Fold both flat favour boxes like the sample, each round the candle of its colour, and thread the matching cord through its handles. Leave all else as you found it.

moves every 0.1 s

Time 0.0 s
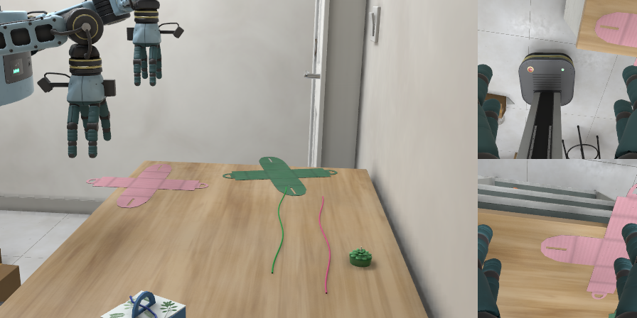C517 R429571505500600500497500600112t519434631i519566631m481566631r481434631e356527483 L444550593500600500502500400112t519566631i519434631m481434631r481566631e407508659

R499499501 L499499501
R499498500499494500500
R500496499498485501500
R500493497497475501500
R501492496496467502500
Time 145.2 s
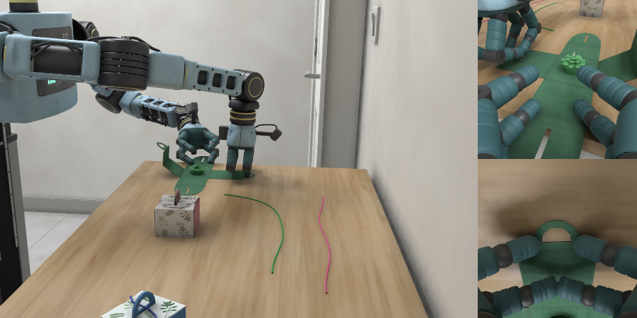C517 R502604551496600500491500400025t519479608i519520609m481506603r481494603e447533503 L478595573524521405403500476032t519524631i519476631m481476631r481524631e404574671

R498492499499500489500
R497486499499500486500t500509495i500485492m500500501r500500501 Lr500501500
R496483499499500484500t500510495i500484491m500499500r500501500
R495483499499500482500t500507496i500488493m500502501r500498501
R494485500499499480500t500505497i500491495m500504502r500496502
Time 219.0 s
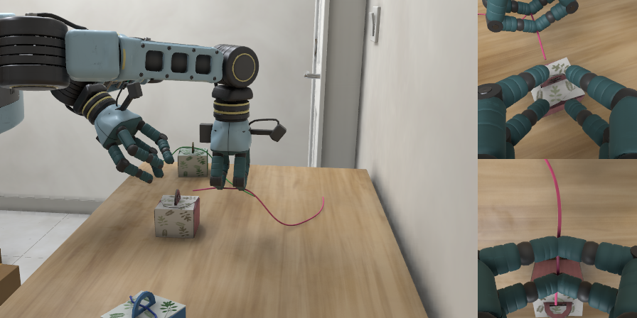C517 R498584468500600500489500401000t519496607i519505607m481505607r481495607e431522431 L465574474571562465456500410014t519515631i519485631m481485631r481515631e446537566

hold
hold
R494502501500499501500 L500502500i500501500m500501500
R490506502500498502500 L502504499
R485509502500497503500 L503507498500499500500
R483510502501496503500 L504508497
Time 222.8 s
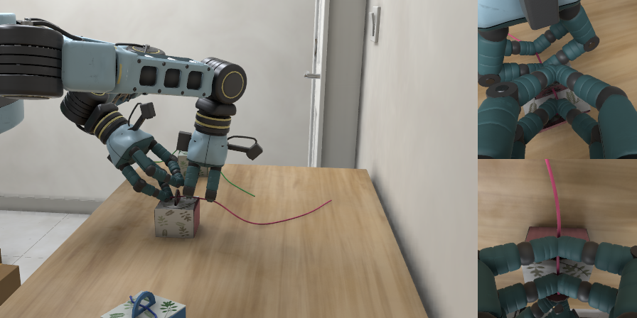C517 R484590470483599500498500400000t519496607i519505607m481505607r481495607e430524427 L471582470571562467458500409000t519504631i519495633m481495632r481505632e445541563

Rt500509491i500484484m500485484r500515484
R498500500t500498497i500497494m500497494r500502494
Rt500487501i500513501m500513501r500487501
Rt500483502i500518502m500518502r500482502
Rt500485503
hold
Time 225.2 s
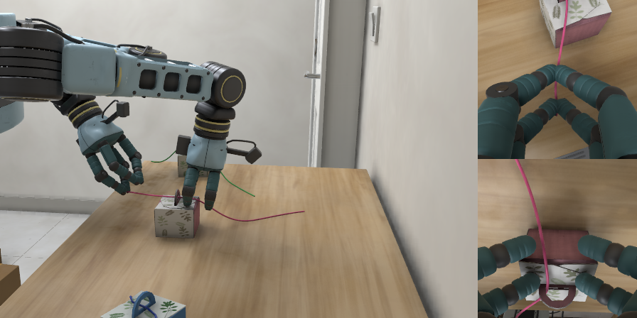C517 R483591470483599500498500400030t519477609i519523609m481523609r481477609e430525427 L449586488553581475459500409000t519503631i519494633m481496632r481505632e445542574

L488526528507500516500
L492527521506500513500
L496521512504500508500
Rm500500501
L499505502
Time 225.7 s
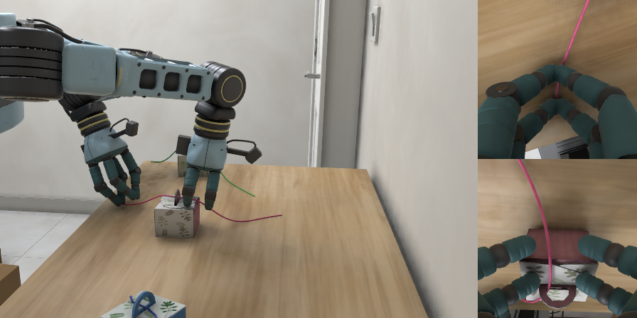C517 R483591470483599500498500400030t519477609i519523609m481523609r481477609e430525427 L446595496540590482459500409000t519503631i519494633m481496632r481505632e443546580

hold
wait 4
L500499499
hold
L499500499
hold
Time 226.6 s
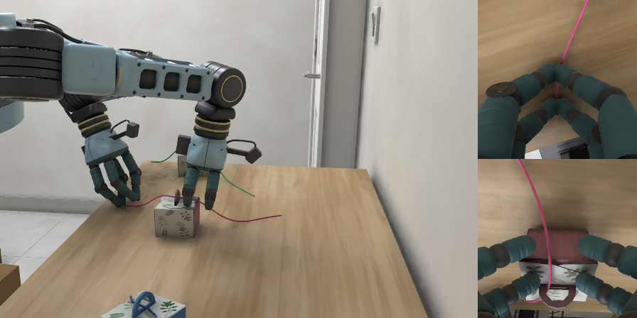C517 R483591470483599500498500400030t519477609i519523609m481523609r481477609e430525427 L446596496539590482459500409000t519503631i519494633m481496632r481505632e443546580

L499500500
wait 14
R499498500t500499500i500502500m500502501r500498500 L499499500i500546457
R499496500 L499498500t500477484i500539467m500536470r500464470
R499491500m500503501 L499497500t500502497i500511490m500508492r500492492
R498485500m500501500 L499495500t500525501i500476499m500475500r500525500
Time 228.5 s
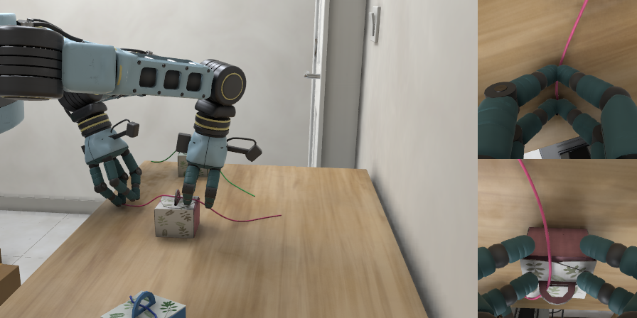C517 R483590470483599500498500400033t519476609i519525609m481525610r481475609e430525427 L446596496539590482459500409000t519505631i519495632m481495631r481505631e443546580

R498477500 L499489500t500530501i500467499m500466500r500533500
R498472499 L499483502t500528501m500469501
R494467493 L502478510
R489465484500501499500 L505476521m500493499
R481470469500502497500 L509473532
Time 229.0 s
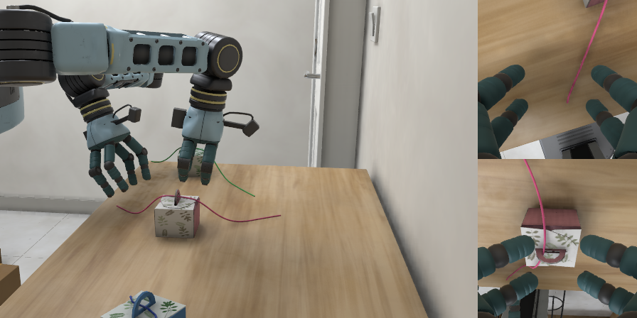C517 R482578467484599501498500400033t519476609i519525609m481525610r481475609e429520424 L448588500539590482459500409059t519538631i519463631m481462631r481537631e443543583

R473476456500502495500 L511470538
R468483447500503495500 L512468542500501501500
R465487444500503495500e458493445 L512466543
R464489443500503495500e454495449 L513466544
R464489443499503495500 L513466545501501500500
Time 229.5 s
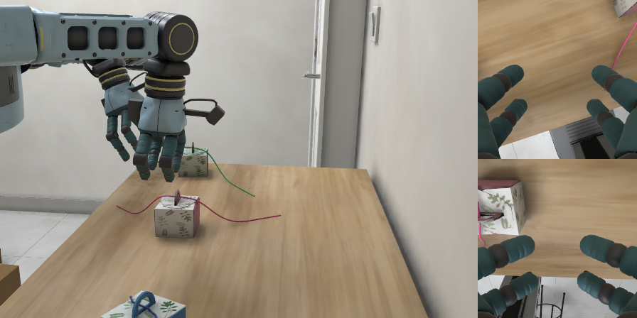C517 R469571446493600501494501400033t519476609i519525609m481525610r481475609e413515401 L453575517538591481458499409060t519538631i519462631m481462631r481538631e436535601

R464489443499503495500 L513466545
R465490444499503495500 L513466544
R469491449499502496500 L511470538
R474492458499502497500 L509475532
R483495473 L505484520
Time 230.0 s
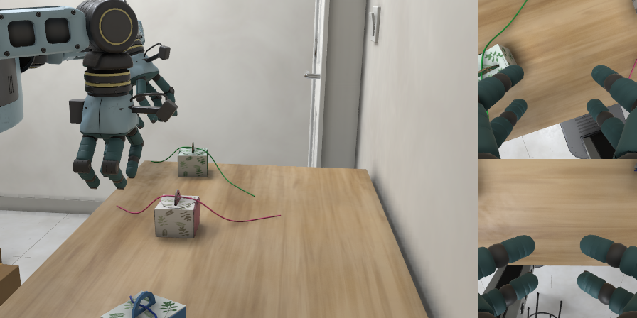C517 R456567425500600501490501400033t519476609i519525609m481525610r481475609e392518386 L457562533538591481457499410060t519538631i519462631m481462631r481538631e425530616

L503492511
hold
R499500499500500500500
hold
hold
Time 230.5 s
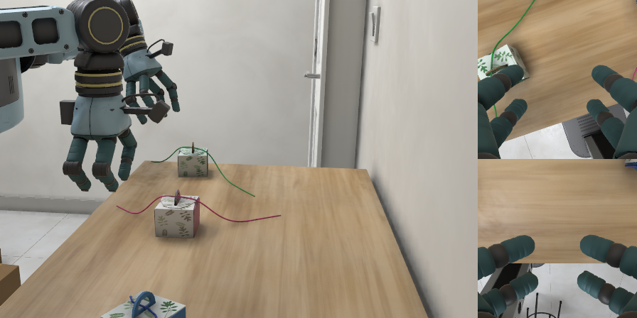C517 R455567423500600501490501401033t519476609i519525609m481525610r481475609e389519385 L458561535538591482457500410060t519538631i519462631m481462631r481538631e423529618

R499499501
L499500500500501500500
hold
hold
hold
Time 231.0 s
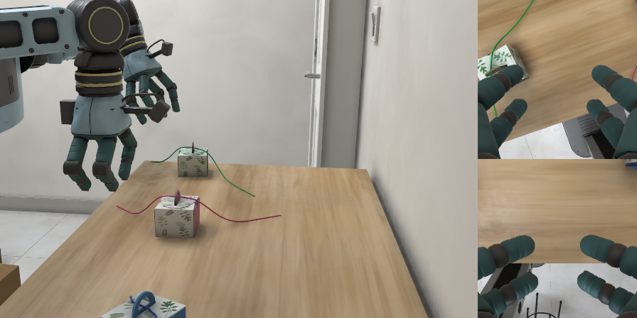C517 R455567423500600501490501401033t519476609i519525609m481525610r481475609e389519385 L458561535538591481456500410060t519538631i519462631m481462631r481538631e423529618

hold
hold
hold
hold
hold
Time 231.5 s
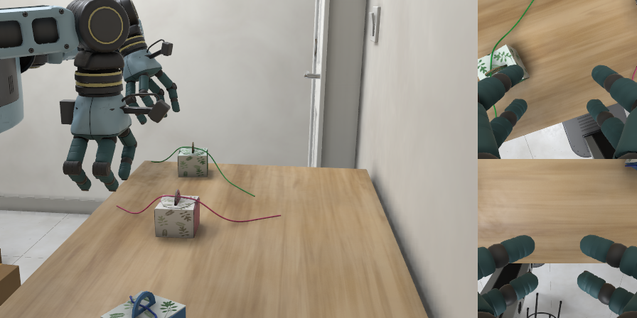C517 R455567423500600501490501401033t519476609i519525609m481525610r481475609e389519385 L458561535538591481456500410060t519538631i519462631m481462631r481538631e423529618

done
